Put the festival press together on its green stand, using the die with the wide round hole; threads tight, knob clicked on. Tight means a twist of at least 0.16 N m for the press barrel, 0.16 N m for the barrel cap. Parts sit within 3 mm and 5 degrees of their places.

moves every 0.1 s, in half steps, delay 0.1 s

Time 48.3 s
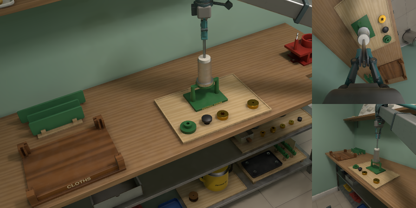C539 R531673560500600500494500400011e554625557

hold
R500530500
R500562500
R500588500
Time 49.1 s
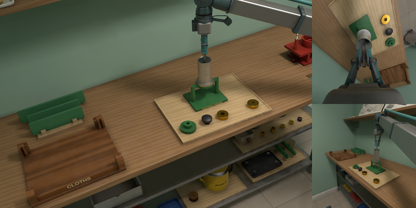C539 R530691560500600500494500400011e554640557

R500526500
R500516500
R500512500
hold
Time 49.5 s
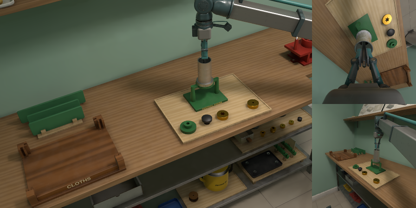C539 R530696560500600500494500400011e554645557

hold
hold
R500502500500500500529
hold
hold
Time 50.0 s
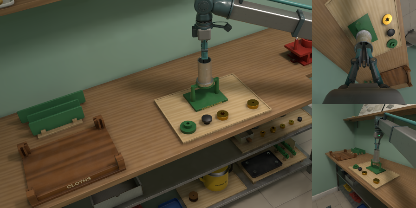C539 R530696560500600500494500400012e554646557

hold
hold
hold
hold
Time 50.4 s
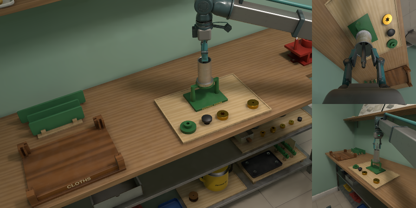C539 R530696560500600500494500400040e554646557

hold
R500478500500494500540
R500452500500486500540
R501416498500478500540
R498396492500470500538
R482410463500466500500
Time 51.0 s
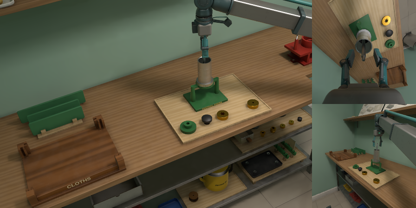C539 R530689560500600500501500400059e554639557

R464444425500464500500
R450482397501464498500
R444508387501464498500
R445530388500464500500
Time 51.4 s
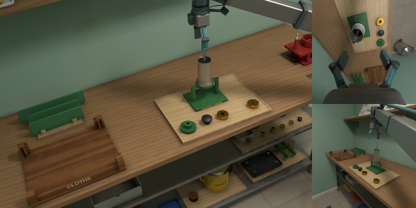C539 R525677549500600500522500403085e549628548

R447546393499464502500
R452564400499464502500
R457578408500464500500
R463596422500464500500
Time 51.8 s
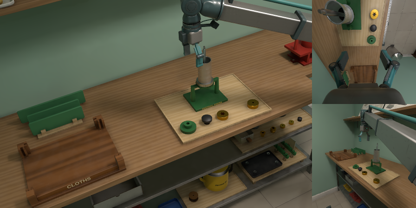C539 R516684530500600500544500410085e540635530

R468606434500464500500
R475616450500464500500
R481620460499464502500
R488626473499464502500
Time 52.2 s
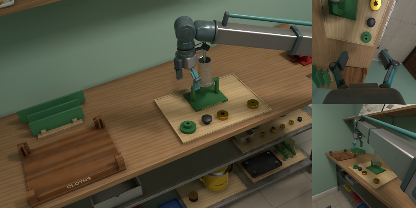C539 R510702517500600500563500422085e534651519

R492628482500464500500
R495630488500464500500
R497624494500466500500
R499604497500472500500
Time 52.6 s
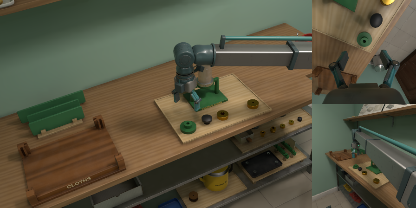C539 R508725513500600500579500438085e532672515

R500578500500478500500
R500544500
hold
hold
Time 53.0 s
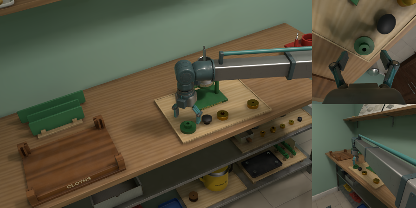C539 R508741513500600500587500450085e532685515

hold
R503522499
R503542499
R503548499
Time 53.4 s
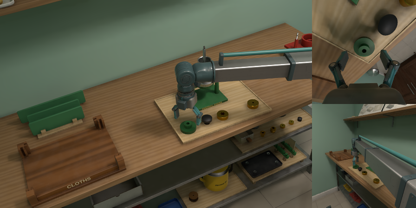C539 R508743513500600500587500451085e533687515

R500540500
R500526500
R500516500
R500510500
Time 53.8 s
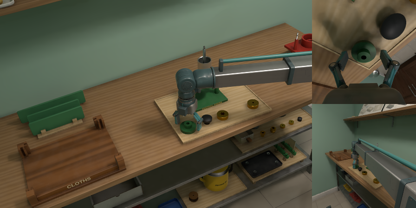C539 R508750513500600500587500450085e533693515

hold
R500502500500500500469
hold
hold
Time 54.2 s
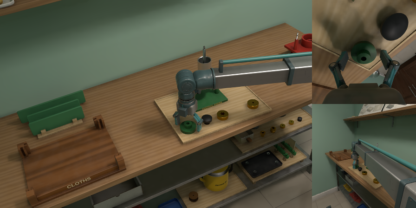C539 R508751513500600500587500450085e533694515

hold
hold
hold
hold
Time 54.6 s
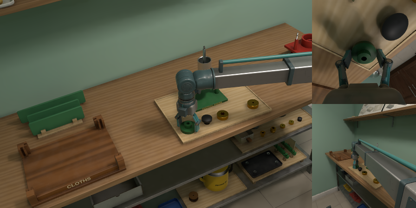C539 R508751513500600500587500450067e533694515

hold
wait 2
R500478500500490500500
R501452503500478500500
R501414503500462500500
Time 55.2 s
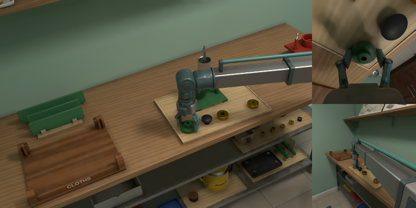C539 R508749513500600500588500453067e533694515

R503386506500450500500
R504372509500442500500
R507368513500440500500
R510370519498440499500
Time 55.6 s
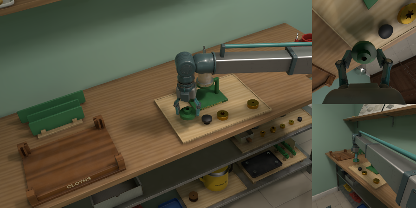C539 R509729514500600500598500482067e533678516

R512370525498440499500
R516372534500440500500
R519376540500440500500
R524382552500440500500
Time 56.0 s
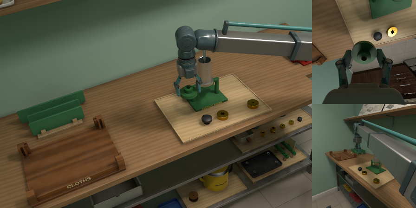C539 R511706519500600500598500519067e535657520

R528388561500438500500
R535398574500438500500
R542410585500440500500
R547430597500440500500
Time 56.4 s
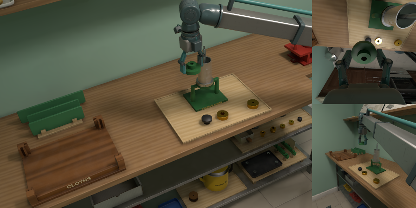C539 R516686530500600500584500555067e539638529

R551446606500440500500
R553466611501440498500
R553480611501442498500
R543502592502450501500
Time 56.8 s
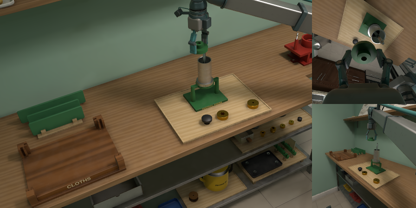C539 R525677549500600500558500581067e548629545

R529516564500462500500
R516518534500478500500
hold
hold
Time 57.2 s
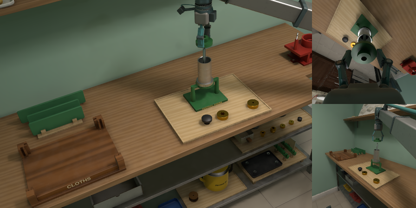C539 R530679560500600499540500592067e553630557

hold
hold
R500512500
R500522500
R500530500
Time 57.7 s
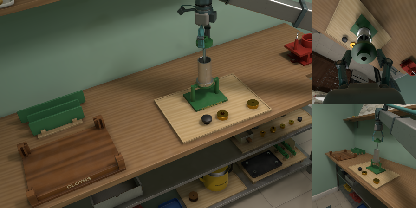C539 R530680560500600500539500592067e554631557

R500532500
R500530500
R500528500
R500524500
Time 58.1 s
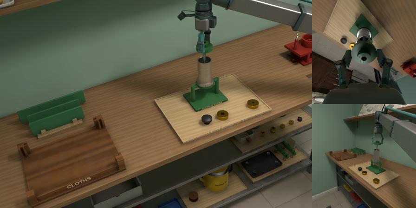C539 R530686560500600500540500592067e554636557

R500518500
R500512500
R500508500
hold
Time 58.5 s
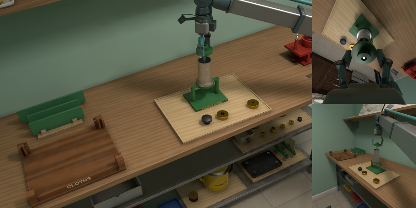C539 R530689560500600500540500592067e554640557

hold
hold
R500516500
R500534500
R500544500
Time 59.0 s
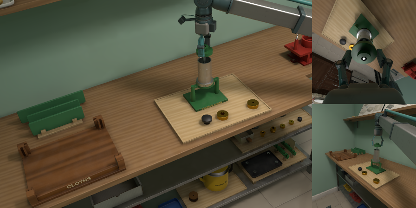C539 R530690560500600500540500592067e554641557

R500542500
R500532500
R500524500
R500514500
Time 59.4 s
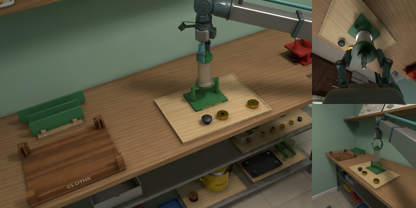C539 R530698560500600500540500592067e554647557

R500510500
hold
hold
R500504500500544500500
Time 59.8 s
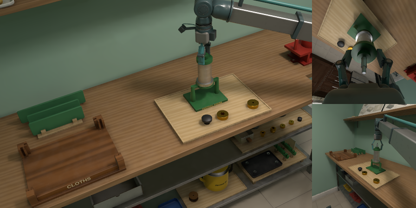C539 R530699560500600500540500592067e554649557

R500502500500590500500
R500502500500622500500
R500502500500632500500
R498502499500634500500
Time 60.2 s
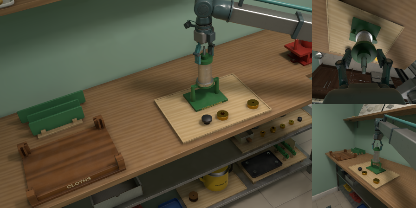C539 R530699560500600500580500560067e554649557

R498502499500634500500
R497502501500634500500
R497502501500634500500
R497502501500632500500
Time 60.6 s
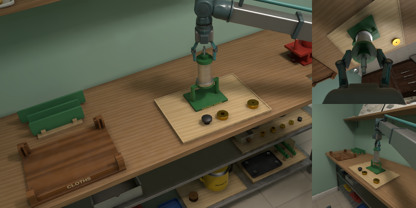C539 R530699560500600500598500481067e554649557

R497502501500632500500
R497502501500634500500
R497502501500634500500
R497502501500634500500
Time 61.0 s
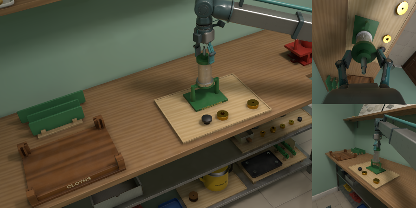C539 R530700560500600500554500416067e554649557

R497502501500634500500
R499502502500634500500
R499502502500632500500
R499502502500632500500
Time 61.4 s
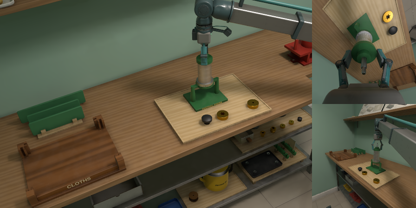C539 R530700560500600500475500403067e554649557

R499502502500634500500
R499502502500634500500
R499502502500634500500
R499502502500634500500
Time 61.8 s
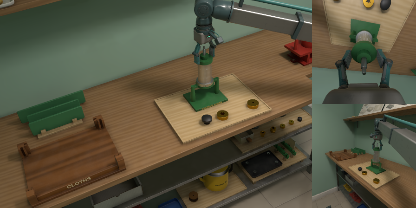C539 R530700560500600500412500452067e554649557

R499502502500634500500
R501502503500632500500
R501502503500632500500
R501502503500634500500
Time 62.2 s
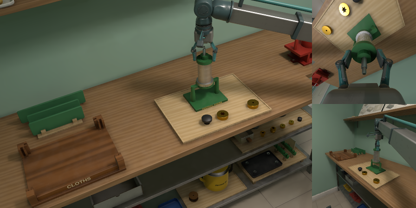C539 R530700560500600500405500532067e554649557

R499502502500634500500
R500502500500634500500
R500502500500626500500
R500502500500588500500
